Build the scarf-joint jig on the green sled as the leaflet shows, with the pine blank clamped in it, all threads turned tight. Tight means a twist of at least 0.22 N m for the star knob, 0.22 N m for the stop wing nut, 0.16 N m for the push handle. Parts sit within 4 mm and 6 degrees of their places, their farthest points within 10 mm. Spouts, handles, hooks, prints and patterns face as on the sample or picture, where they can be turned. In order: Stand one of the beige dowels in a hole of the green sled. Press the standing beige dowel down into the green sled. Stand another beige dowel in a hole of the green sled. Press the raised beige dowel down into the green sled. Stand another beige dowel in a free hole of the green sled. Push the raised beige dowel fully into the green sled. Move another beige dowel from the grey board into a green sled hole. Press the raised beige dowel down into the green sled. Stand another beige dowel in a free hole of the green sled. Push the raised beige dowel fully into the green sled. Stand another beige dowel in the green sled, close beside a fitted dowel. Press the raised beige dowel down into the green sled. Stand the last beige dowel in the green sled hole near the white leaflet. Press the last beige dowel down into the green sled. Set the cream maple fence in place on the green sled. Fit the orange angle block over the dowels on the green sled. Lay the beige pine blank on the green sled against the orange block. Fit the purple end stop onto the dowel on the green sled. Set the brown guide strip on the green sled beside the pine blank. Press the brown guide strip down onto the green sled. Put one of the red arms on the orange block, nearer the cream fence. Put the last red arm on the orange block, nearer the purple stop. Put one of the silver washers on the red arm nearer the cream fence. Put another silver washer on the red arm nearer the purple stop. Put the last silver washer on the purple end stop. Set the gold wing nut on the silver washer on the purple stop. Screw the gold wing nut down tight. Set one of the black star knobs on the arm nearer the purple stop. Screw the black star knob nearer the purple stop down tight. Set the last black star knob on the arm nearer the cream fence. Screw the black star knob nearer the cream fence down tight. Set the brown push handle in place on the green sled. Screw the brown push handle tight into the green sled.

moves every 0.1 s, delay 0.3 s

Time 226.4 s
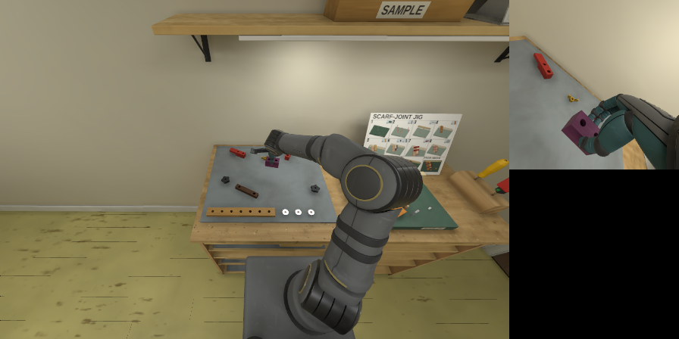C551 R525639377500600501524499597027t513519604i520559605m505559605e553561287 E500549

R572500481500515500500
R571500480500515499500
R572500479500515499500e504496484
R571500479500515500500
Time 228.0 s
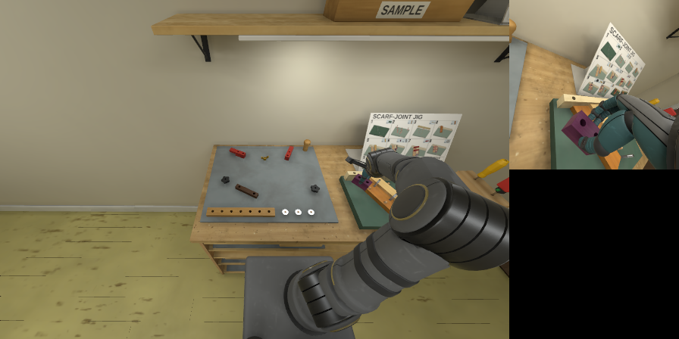C551 R615639349500600501578500563027t513519604i520559605m505559605e562556269 E500549

R568500471499513499500
R568500472500511499500
R566503473500508499500e534520494
R562508474500505500500
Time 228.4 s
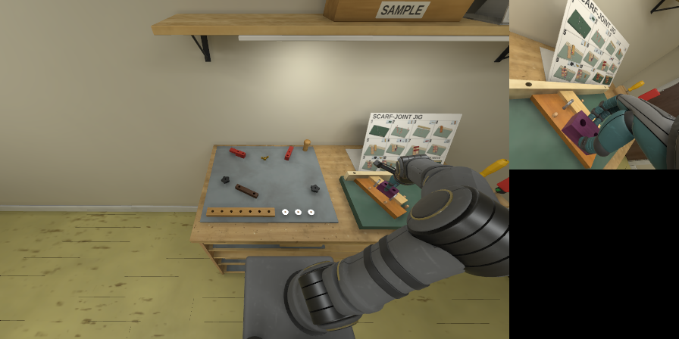C551 R636639340499600501587500550027t513519604i520559605m505559605e570559268 E500549

R549513479
R532517486
R516515494
R506510498
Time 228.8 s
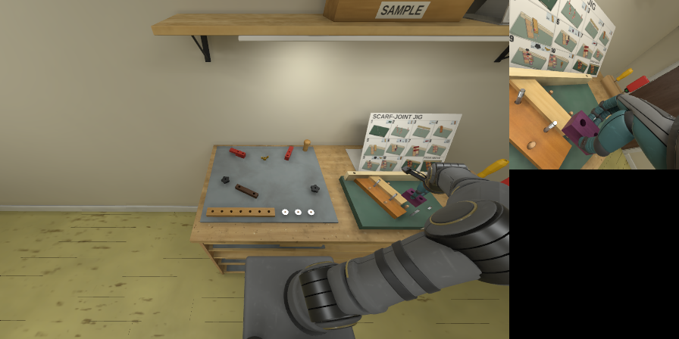C551 R657640331499600500591500542027t513519604i520559605m505559605e580565266 E500549

hold
hold
R499500501500500499500
hold
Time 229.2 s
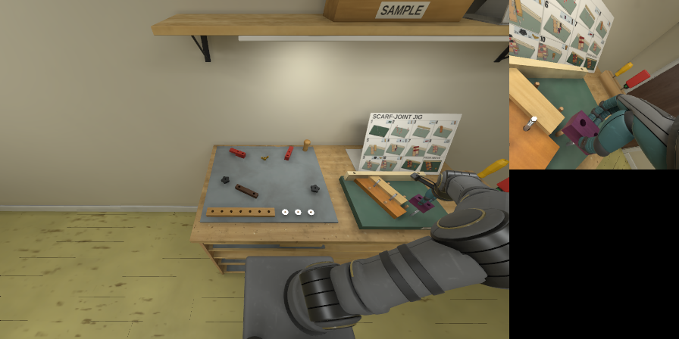C551 R663645328499600500591500541027t513519604i520559605m505559605e586569265 E500549

hold
hold
hold
hold
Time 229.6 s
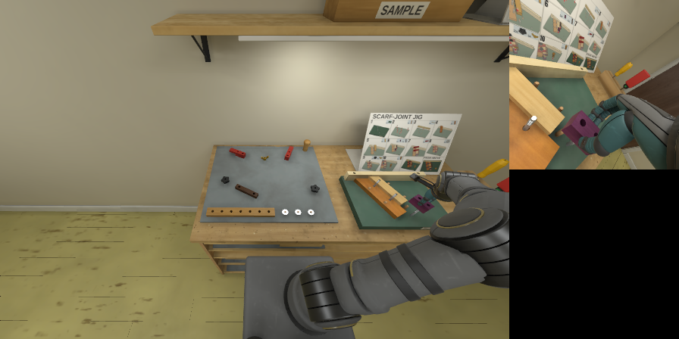C551 R663645328500600500591500541027t513519604i520559605m505559605e586569266 E500549

R499500501
hold
hold
R499500501
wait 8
R501500502499500500500
R501501503
R501503503
R500505502
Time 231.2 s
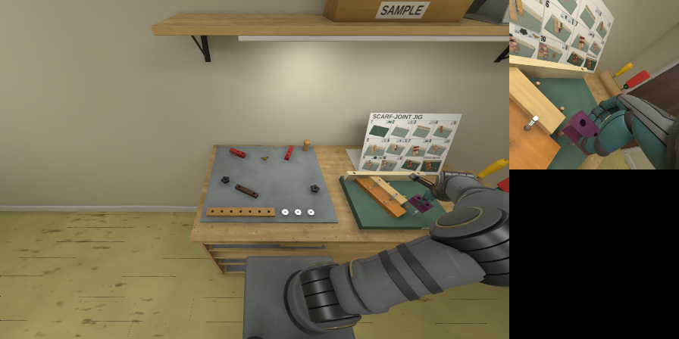C551 R662645328500600500591500541027t513519604i520559605m505559605e586569266 E500549

R500505501
R500505501
R500504501
R500504501
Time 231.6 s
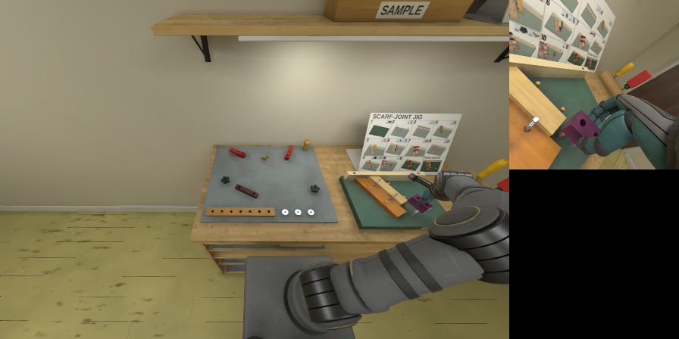C551 R663646329500600500591500541027t513519604i520559605m505559605e586570267 E500549

R500504501
R499504500
R499503500
R499502500
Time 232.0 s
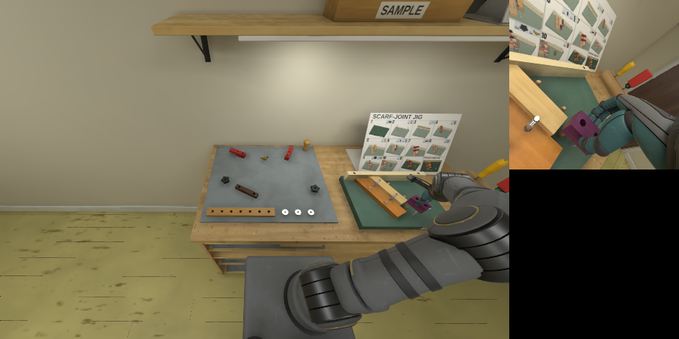C551 R663648329500600500591500541027t513519604i520559605m505559605e586570267 E500549

hold
hold
hold
Rt501518496i499490498m500491497
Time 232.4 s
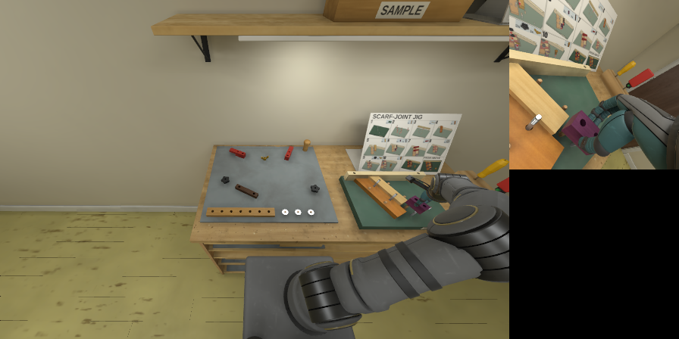C551 R663649329500600500591500541027t513519604i520559605m505559605e587571267 E500549

R500502500t502520494i499489497m500490496
R500505500500499500500t502521494
R500507501500498500500
R500507501
R500507501500497500500
R499506500
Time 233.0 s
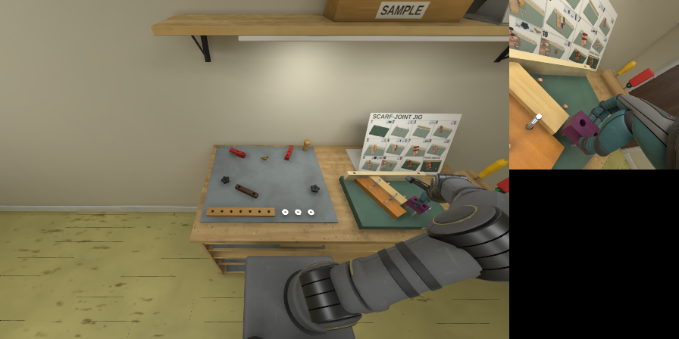C551 R663650329500600500591500541027t513519604i520558605m506559605e587571268 E500549

R499506500
R499505500
R500504501
R500505501
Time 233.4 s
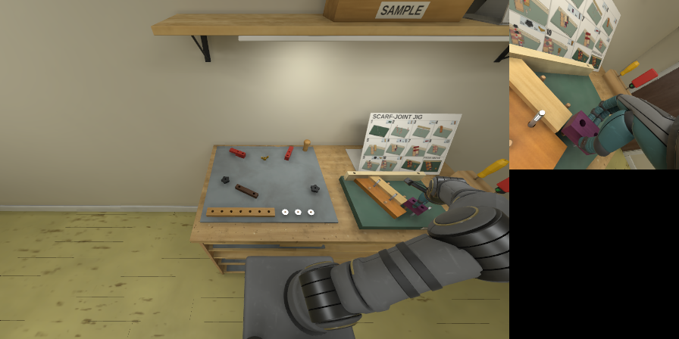C551 R663652329500600500590500544027t513519604i520558605m506559605e588572267 E500549

R500506501500501500500
R500507500
R500507500
R500507500500501500500
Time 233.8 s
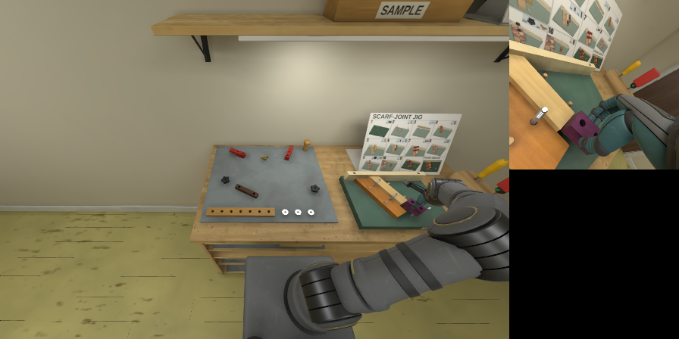C551 R663654329500600500590500544027t513519604i520558605m506559605e588572268 E500549

R500507501500502500500
R500507501
R500507501
R500507501500501500500
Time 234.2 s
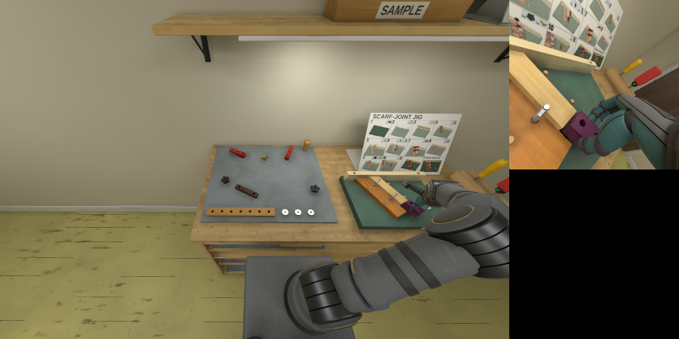C551 R663656329500600500590500544027t513519604i520558605m506559605e588573269 E500549

R500508501
R500507501500501500500
R500507500
R500505500
